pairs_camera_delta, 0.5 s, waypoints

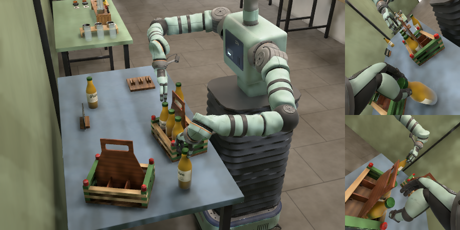R -37 -83 1611, 1 85 53, 5 53 -85, 49, tips 13 9 104, 18 71 105, 3 71 105. L 45 138 1351, 1 84 54, 62 42 -66, 17, tips 13 -25 104, 18 -55 105, 3 -54 104. Base. Camera 1019, -1 -84 -54

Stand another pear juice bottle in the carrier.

R: position x=-89 y=-48 z=+45 rotation rx=+1.0 ry=+14.2 rz=+11.6 grip=+4 thumb thumb_x=+0 thumb_y=-2 thumb_z=+0 index index_x=+0 index_y=+2 index_z=+0 middle middle_x=+0 middle_y=+1 middle_z=+0 | L: position x=+29 y=-109 z=-28 rotation rx=+0.1 ry=+3.1 rz=+2.4 grip=-15 thumb thumb_x=+2 thumb_y=-18 thumb_z=-6 index index_x=-1 index_y=+13 index_z=-4 middle middle_x=+1 middle_y=+4 middle_z=-1
